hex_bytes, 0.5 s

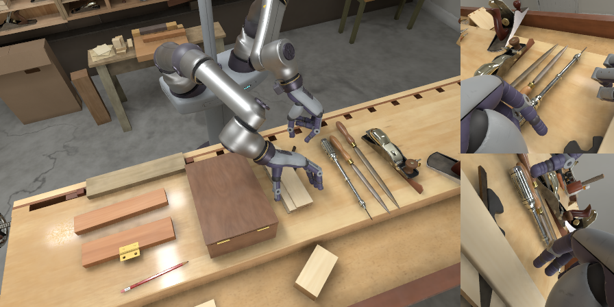R 146 739 442, 24 87 -44, 94 -9 34, 98, tips 16 -6 137, 28 108 138, 5 109 138, -17 109 134. L 177 696 605, -18 95 -27, -97 -11 23, 10, tips 17 -28 136, 24 -73 138, 5 -36 98, -11 -30 88. Camera 1674, -4 79 61, 100 5 0

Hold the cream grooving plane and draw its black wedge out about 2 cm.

8467ED88B8008008001218008008008008008008008008008008008007F97DD88381482778CE597F87F48048007FA7FF8007F17FB8007FA7F2
